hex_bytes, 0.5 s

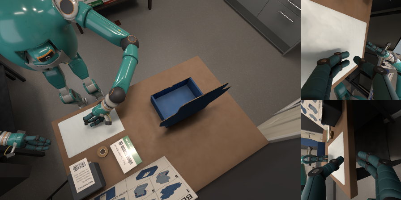R -499 791 106, 85 52 -7, -52 81 -27, 34, tips 0 -26 145, 12 25 147, -12 25 147. L -295 760 205, -68 64 -35, -57 -77 -30, 9, tips 0 15 146, 12 -12 147, -12 -10 147. Base. Camera 808, 1 92 40, 100 -1 0

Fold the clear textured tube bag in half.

7E981981F800800800BB98008008008008008008008008007FD7F581C800800800FFF8007A08008008427FF8008227F4800800800
